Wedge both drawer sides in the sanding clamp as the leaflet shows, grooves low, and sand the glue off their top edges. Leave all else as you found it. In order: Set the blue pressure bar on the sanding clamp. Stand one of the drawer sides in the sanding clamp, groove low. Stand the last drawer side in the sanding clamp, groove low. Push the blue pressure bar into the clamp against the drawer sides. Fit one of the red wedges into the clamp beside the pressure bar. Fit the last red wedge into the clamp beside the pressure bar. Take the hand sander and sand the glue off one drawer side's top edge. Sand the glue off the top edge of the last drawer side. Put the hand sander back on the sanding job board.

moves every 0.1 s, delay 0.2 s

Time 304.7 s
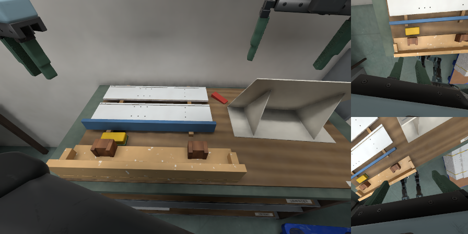C547 R553532319500600499595500468110e597511265 L428538319500600500595501469032e373495266 E518547

hold
hold
hold
hold
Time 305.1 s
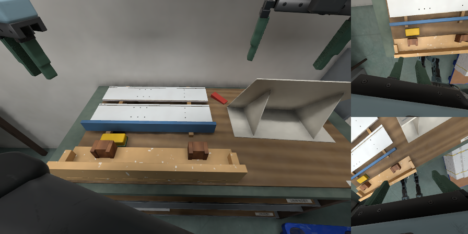C547 R553532319500600499595500468110e596511266 L428538319499600500595501469032e372495267 E518547

hold
L500500500
L498501501500500499500
L495501501500501498500
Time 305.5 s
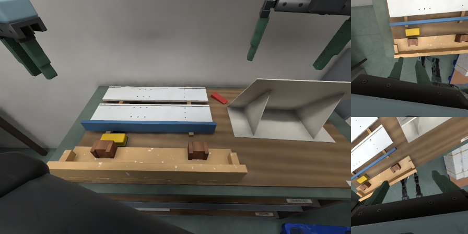C547 R553532319500600499595500468110e596511266 L428538319499600501595501469032e373495267 E518547

L493502502500501497500e493508496
L492503502501501495500e491510494
L491505502501502494500e488514494
L489506503501503494500e487517495
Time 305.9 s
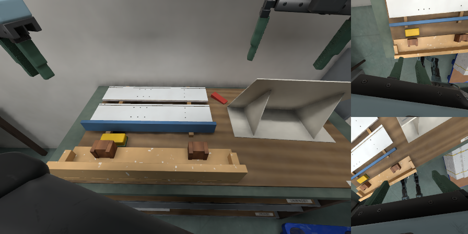C547 R553532319500600499595500468110e596511266 L426539320503600501595497468032e371497266 E518547

L489508504500503493500e487521496
L490510505501504491500e487524497
L492512505501506490500e486528497
L494514505501507490500e488530500
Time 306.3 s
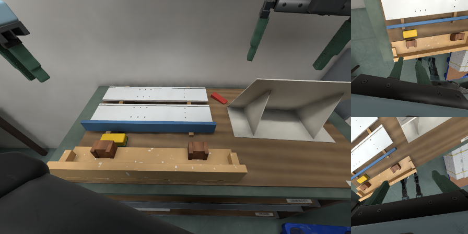C547 R553532319500600499595500468110e596511266 L421542321514599501592487464032e365505264 E518547

L497516506502509490500e489533502
L501517507503510489500e491535504
L506519508502511489500e494537509
L512519509503514489500e498537514
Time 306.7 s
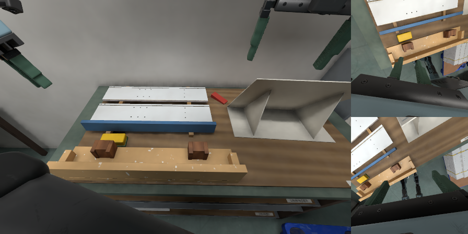C547 R553532319500600499595500468110e596511266 L419549324530595501584474452032e359519264 E518547

L518519510504515489500e501536517
L525518509505517489500e506536521
L531516509505519490500e509534526
L536514509506520491500e515530530
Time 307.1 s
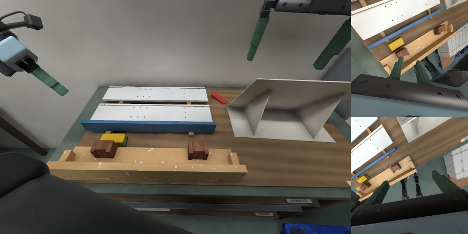C547 R553532319500600499595500468110e596511266 L425557328546589497566463434032e358535269 E518547

L542512508507521491500e519526532
L543513507507520494500e522520532
L540514507506518498500e523512531
L535516508505514502500e524507530
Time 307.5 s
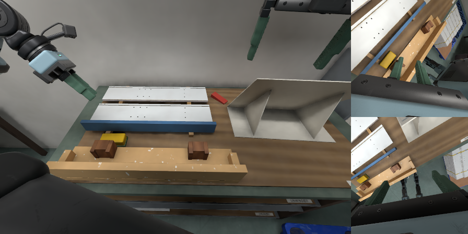C547 R553532319500600499595500468110e596511266 L442564331556582489537463415032e364549282 E518547

L530518508504511505500e524504527
L526519508503509507500e523500524
L523519507504508509500e523495523
L521517507504508510500e522493521
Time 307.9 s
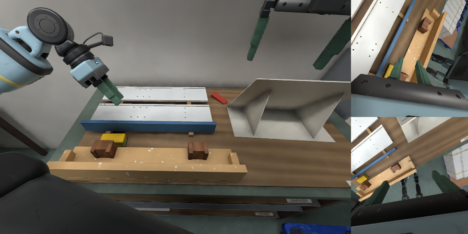C547 R553532319500600499595500468110e596511266 L457571335549585483519470406032e375553296 E518547

L519515507505507510500e523491520
L516513507506507511500e521489517
L514512507506507511500e521488516
L512509507506506510500e520487514
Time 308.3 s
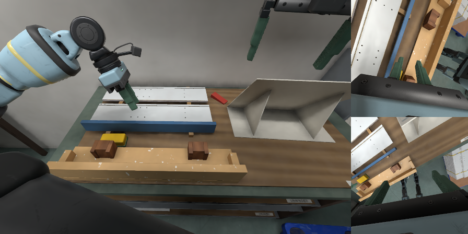C547 R553532319500600499595500468110e596511266 L466579338533593484512479403032e385550305 E518547

L510508507506505510500e519487512
L507506508506505509500e517486510
L505505507506505509500e514487508
L504503507505504508500e514489507
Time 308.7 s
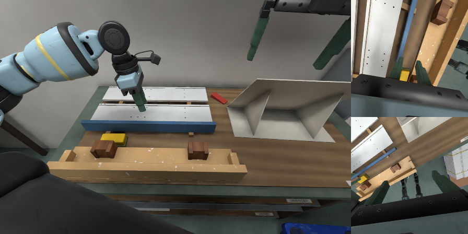C547 R553532319500600499595500468110e596511266 L471583342516598490505489401032e394545312 E518547

L503502506505503507500e511490505
L502501505504502506500e507490503
L501501504503502504500e507493503
L500500504502501503500e505495502
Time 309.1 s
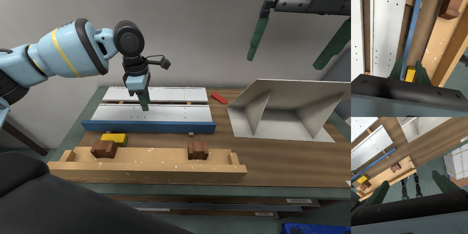C547 R553532319500600499595500468110e596511266 L473584345504600497500497400032e400540315 E518547

L500500502502501502500
hold
hold
R515512495e517499488 L500516500
